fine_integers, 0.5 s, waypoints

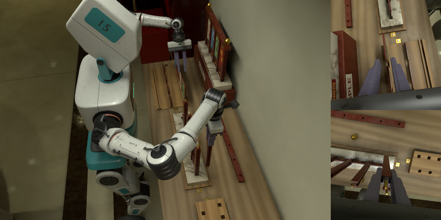R 450 -216 1063, 0 0 -100, 6 -100 0, 20. L 403 354 963, 3 -44 -90, -100 -6 -1, 25. Base. Camera 261 -856 2029, 1 65 -76, 99 -9 -6
44998,-21643,106301,31392,950,-43,1966,40328,35367,96303,20367,-19130,4816,2481,0,0,0

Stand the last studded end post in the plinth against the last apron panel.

44057,-6526,106287,31459,964,-20,0,39543,47172,95813,20398,-19170,4745,2481,-8,-1,-1
